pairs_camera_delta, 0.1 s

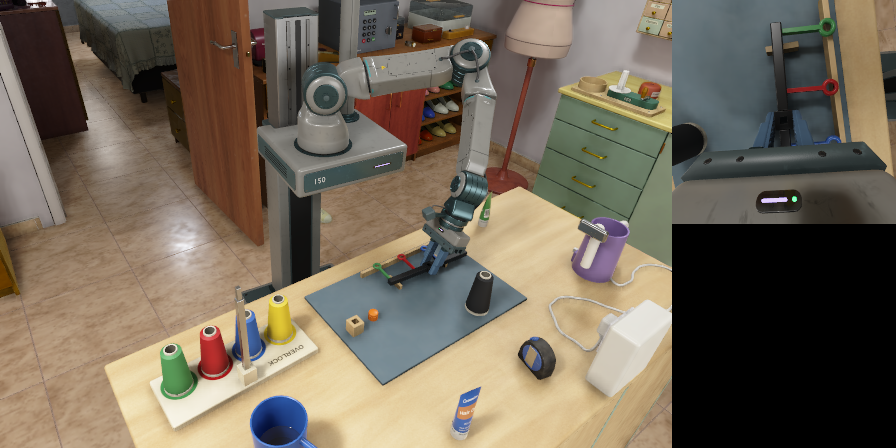R 238 107 1262, -35 86 38, -50 -51 69, 24. Base. Camera 839, 3 -82 -58

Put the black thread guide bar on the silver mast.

position x=-1 y=-28 z=-22 rotation rx=-0.1 ry=+0.0 rz=+0.0 grip=-23 | base forward=+0 left=+0 turn_left=+0.0
